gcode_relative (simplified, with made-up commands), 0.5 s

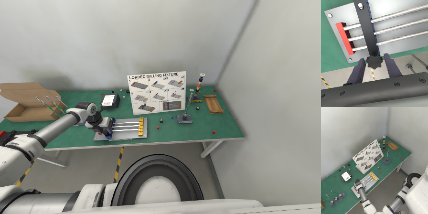R 574 321 87, 0 0 -100, 0 -100 0, 46. Base. Head -3 50. Camera 247 -4 694, 64 -3 -77, -5 -100 0

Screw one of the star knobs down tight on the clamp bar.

G91 G1 X0.0 Y0.0 Z0.0 A-0.1 B0.1 C59.5 S46.3
